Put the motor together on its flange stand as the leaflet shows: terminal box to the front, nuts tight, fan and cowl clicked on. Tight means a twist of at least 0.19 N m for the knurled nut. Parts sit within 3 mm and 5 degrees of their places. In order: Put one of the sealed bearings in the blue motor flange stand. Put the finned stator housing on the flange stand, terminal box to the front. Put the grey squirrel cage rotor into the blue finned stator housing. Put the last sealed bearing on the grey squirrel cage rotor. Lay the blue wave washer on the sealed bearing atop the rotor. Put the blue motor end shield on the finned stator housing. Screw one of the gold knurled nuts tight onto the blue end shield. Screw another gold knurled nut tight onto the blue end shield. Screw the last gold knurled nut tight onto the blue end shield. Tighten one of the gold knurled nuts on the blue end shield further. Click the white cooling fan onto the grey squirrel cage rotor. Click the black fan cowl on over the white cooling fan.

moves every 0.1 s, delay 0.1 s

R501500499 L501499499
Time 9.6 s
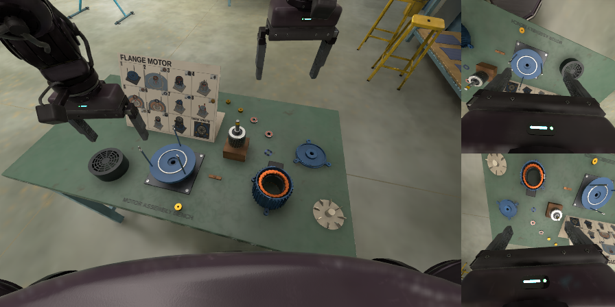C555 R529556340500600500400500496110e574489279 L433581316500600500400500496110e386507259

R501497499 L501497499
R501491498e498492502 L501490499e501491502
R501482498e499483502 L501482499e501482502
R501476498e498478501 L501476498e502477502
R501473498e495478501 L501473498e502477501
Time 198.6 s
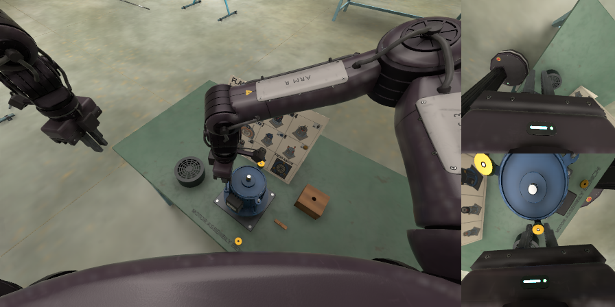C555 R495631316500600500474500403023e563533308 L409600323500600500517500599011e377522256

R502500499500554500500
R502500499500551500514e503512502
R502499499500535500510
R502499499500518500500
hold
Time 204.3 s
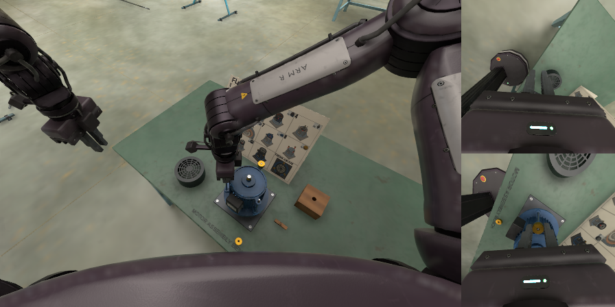C555 R495631316500600500508500600023e557518304 L409600323500600500517500599011e378521256

R502499498500553500500
R502499498500553499500
R502499498500552499500e504514504
R502499498500553500500
R502499498500553500500
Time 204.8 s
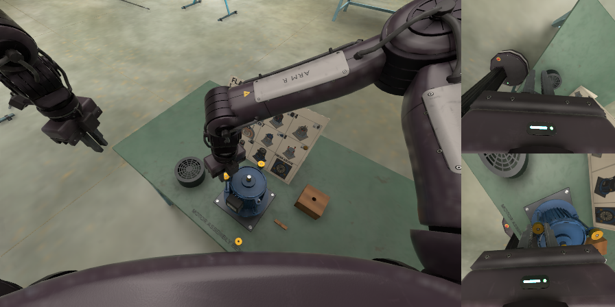C555 R495631316500600500588500547023e561526307 L409600322500600500517500599011e377522256

R502499498500552500500e502513503
R502499498500552500500
R502499498500553500500e501510502
R502499498500553500500e497501500
R502499498500551500500
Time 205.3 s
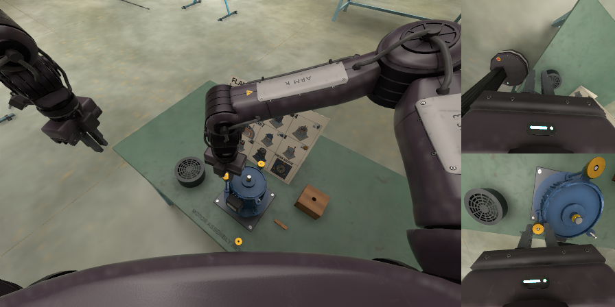C555 R495631316500600500587500451023e563533308 L409600322500600500517500599011e377522256

R502499498500542500500e497500500
R502499498500534500500e496496500
R502499498500530500500
R502499498500529500500
R502499498499529500500e498500500
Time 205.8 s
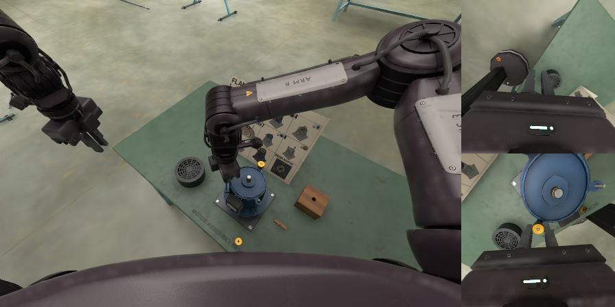C555 R495631316500600500529500404023e563534308 L409600323500600500517500599011e377522256

R502499498499530500500e495494499
R501499498500530500500
R500499499500529500500
R500500499500530500500e497500500
R501500499500530500500e495494499
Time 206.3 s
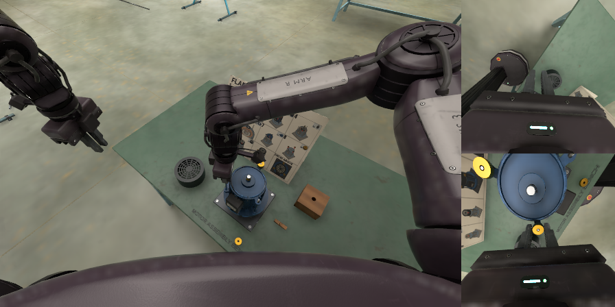C555 R495631316500600500475500403024e563534309 L409600323500600500517500599011e377522256

R501500499500530500500
R501499499500528500500
R501499499500521500500
R501500500500513500500
R501500500500507500500
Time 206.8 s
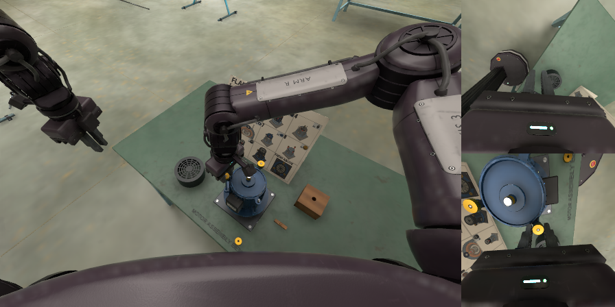C555 R495631316500600500432500427024e563534309 L409600323500600500517500599011e377522257

hold
hold
R502500499500500500514
R502500499500500500512
hold
hold
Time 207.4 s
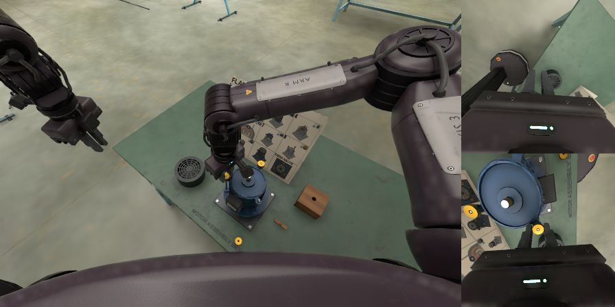C555 R495631316501600500428500431027e563535309 L409600323500600500517500599011e377522257

R501499499
hold
hold
hold
R500499499500479501500e496493499
R501500499500458501500
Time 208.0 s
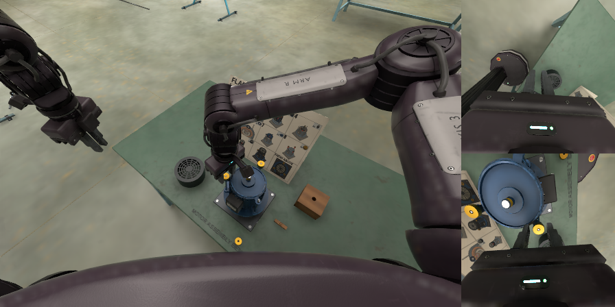C555 R495631316500600499431500428035e563535309 L409600323500600500517500599011e377522257

R501499499500452500500
R501499498500451500500e494488498
R501499499500451500500
R501500499500451501500e494487497
R501500499500451501500
